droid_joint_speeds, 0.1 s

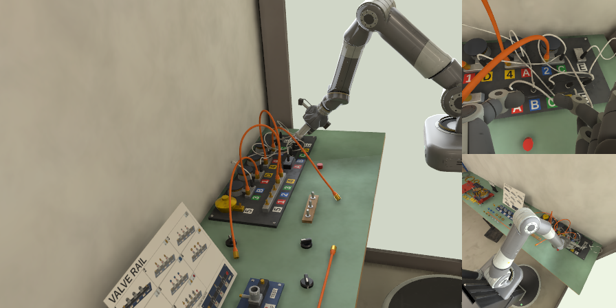R joints 8 40 -20 119 -30 -30 132, 672 -244 139, 65 -16 -74, -21 -98 3, 44, tips 0 -35 158, 30 123 159, 0 33 160, -30 90 180. Torso joints 878. Base. Camera 275 1548 1019, 33 -83 -46, -94 -31 -12

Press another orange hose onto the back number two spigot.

[0.24, -0.24, 0.22, 0.17, -0.12, 0.18, -0.30, 0.70, 0.000, 0.000, 0.000, 0.000, 0.000, 0.000, 0.000, 0.000, 0.000, 0.000, 0.000, 0.000, 0.002, 0.005, 0.000, 0.01]
